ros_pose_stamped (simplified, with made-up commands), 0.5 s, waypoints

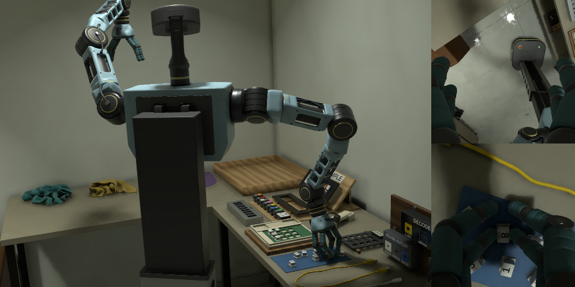R 209 -455 29, -24 -29 -93, -75 66 -1, 10, tips 19 -13 131, 19 13 131, -19 14 131, -19 -14 131. L 470 346 710, 0 0 -100, 0 -100 0, 112, tips 19 66 131, 19 -66 131, -19 -66 131, -19 66 131. Base. Camera -1552 -482 836, 95 22 -22, 22 -97 -6
right_pose: {position: {x: 0.2092, y: -0.4546, z: 0.0294}, orientation: {x: 0.406, y: -0.893, z: 0.084, w: 0.173}}
right_gripper: {position: 0.0101}
right_thumb: {thumb_x: 0.0186, thumb_y: -0.0131, thumb_z: 0.1310}
right_index: {index_x: 0.0186, index_y: 0.0132, index_z: 0.1310}
right_middle: {middle_x: -0.0186, middle_y: 0.0145, middle_z: 0.1311}
right_ring: {ring_x: -0.0186, ring_y: -0.0144, ring_z: 0.1315}
left_pose: {position: {x: 0.4701, y: 0.3461, z: 0.7102}, orientation: {x: 1.000, y: 0.000, z: -0.001, w: 0.000}}
left_gripper: {position: 0.1117}
left_thumb: {thumb_x: 0.0186, thumb_y: 0.0661, thumb_z: 0.1310}
left_index: {index_x: 0.0186, index_y: -0.0661, index_z: 0.1310}
left_middle: {middle_x: -0.0186, middle_y: -0.0661, middle_z: 0.1310}
left_ring: {ring_x: -0.0186, ring_y: 0.0661, ring_z: 0.1310}
base: {forward: 0.0000, left: 0.0000, turn_left: 0.000}

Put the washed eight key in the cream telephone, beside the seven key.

right_pose: {position: {x: 0.2092, y: -0.4535, z: 0.0468}, orientation: {x: 0.399, y: -0.897, z: 0.082, w: 0.174}}
right_gripper: {position: 0.0090}
right_thumb: {thumb_x: 0.0186, thumb_y: -0.0121, thumb_z: 0.1310}
right_index: {index_x: 0.0186, index_y: 0.0122, index_z: 0.1310}
right_middle: {middle_x: -0.0186, middle_y: 0.0125, middle_z: 0.1311}
right_ring: {ring_x: -0.0186, ring_y: -0.0124, ring_z: 0.1315}
left_pose: {position: {x: 0.4702, y: 0.3462, z: 0.7101}, orientation: {x: 1.000, y: 0.000, z: 0.000, w: 0.000}}
base: {forward: -0.0001, left: 0.0000, turn_left: 0.000}
